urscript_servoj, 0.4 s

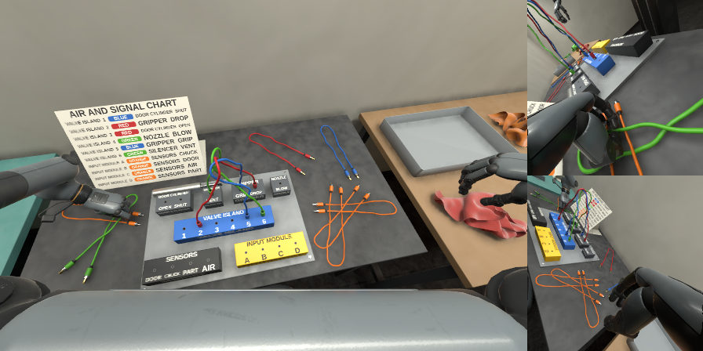R joints 55 141 -80 125 153 -44 -71, 332 -469 310, 0 -1 -100, 76 65 0, 24, tips 17 26 124, 25 67 125, 6 67 125, -14 68 121. L joints 38 72 -79 56 144 -67 -127, 399 503 7, -1 0 -100, 3 100 0, 0, tips 18 -37 108, 24 -53 109, 6 -45 63, -14 -42 56. Torso joints 773. Base. Head 0 57. Camera 120 0 714, 54 0 -84, 0 -100 0
servoj([0.9602, 2.4590, -1.3967, 2.1869, 2.6690, -0.7593, -1.2413]) # right
rq_move(190) # right
set_thumb([0.017, 0.026, 0.124]) # right
set_index([0.025, 0.067, 0.125]) # right
set_middle([0.006, 0.067, 0.125]) # right
set_ring([-0.014, 0.068, 0.121]) # right
servoj([0.6664, 1.2545, -1.3712, 0.9813, 2.5164, -1.1687, -2.2115]) # left
rq_move(255) # left
set_thumb([0.018, -0.037, 0.108]) # left
set_index([0.024, -0.053, 0.109]) # left
set_middle([0.006, -0.045, 0.063]) # left
set_ring([-0.014, -0.042, 0.056]) # left
set_torso([0.773])
set_base([0.000, 0.000, 0.0000])
set_head([-0.0006, 0.9994])

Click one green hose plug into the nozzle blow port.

servoj([0.9607, 2.4598, -1.3976, 2.1869, 2.6697, -0.7596, -1.2426]) # right
set_ring([-0.015, 0.069, 0.121]) # right
servoj([0.6704, 1.3955, -1.3534, 1.1624, 2.5260, -1.1291, -2.1815]) # left
rq_move(254) # left
set_thumb([0.018, -0.044, 0.105]) # left
set_index([0.024, -0.046, 0.106]) # left
set_ring([-0.013, -0.042, 0.056]) # left
set_base([0.000, 0.000, -0.0003])
